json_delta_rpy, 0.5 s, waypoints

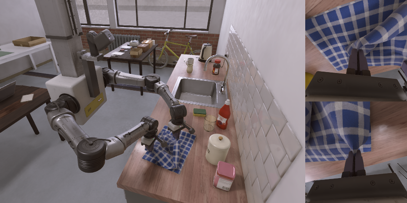R 501 -137 974, 0 0 -100, -22 -98 0, 2. L 629 -20 998, 0 0 -100, -62 -78 0, 2. Camera 711 -781 1722, -24 81 -54, 96 28 -1

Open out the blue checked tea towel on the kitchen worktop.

{"right": {"position": {"x": 0.3, "y": -0.3, "z": 121.9}}, "left": {"position": {"x": 0.2, "y": 0.0, "z": 121.9}, "rotation": {"roll": 0.0, "pitch": 0.1, "yaw": 0.0}}}
